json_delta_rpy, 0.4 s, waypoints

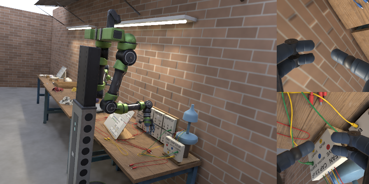R 363 -293 175, 39 -14 -91, 76 61 23, 24, tips 0 -21 130, 12 20 131, -12 20 131. L 361 508 418, 75 -1 -66, -48 69 -55, 24, tips 0 21 130, 12 -20 131, -12 -20 131. Base. Camera -650 -1547 808, 54 82 -19, 84 -52 13

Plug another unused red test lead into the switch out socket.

{"right": {"position": {"x": -0.5, "y": -1.2, "z": -0.4}, "rotation": {"roll": 0.0, "pitch": 0.1, "yaw": -0.1}, "thumb": {"thumb_x": 0.0, "thumb_y": -0.6, "thumb_z": -0.1}, "index": {"index_x": 0.0, "index_y": -0.2, "index_z": 0.4}, "middle": {"middle_x": 0.0, "middle_y": 0.7, "middle_z": -0.5}}, "left": {"position": {"x": -0.3, "y": -1.7, "z": 0.7}, "rotation": {"roll": 0.1, "pitch": 0.0, "yaw": 0.0}, "thumb": {"thumb_x": 0.0, "thumb_y": -0.1, "thumb_z": 0.1}, "index": {"index_x": 0.0, "index_y": -0.5, "index_z": 0.1}, "middle": {"middle_x": 0.0, "middle_y": 0.1, "middle_z": 0.1}}, "base": {"forward": 37.9, "left": 57.2, "turn_left": -0.1}}
